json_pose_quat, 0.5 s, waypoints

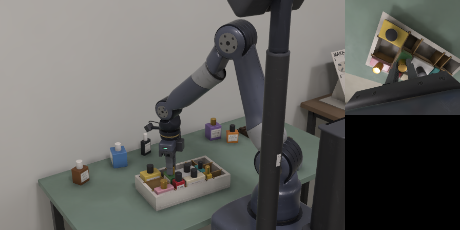R 398 153 94, -1 -1 -100, 66 -75 0, 23. Base. Camera -799 908 899, 77 -49 -39, -55 -84 -2
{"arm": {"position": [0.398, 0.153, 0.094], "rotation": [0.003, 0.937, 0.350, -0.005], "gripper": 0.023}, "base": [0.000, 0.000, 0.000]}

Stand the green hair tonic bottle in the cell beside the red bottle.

{"arm": {"position": [0.397, 0.153, 0.087], "gripper": 0.000}, "base": [0.000, 0.000, 0.001]}
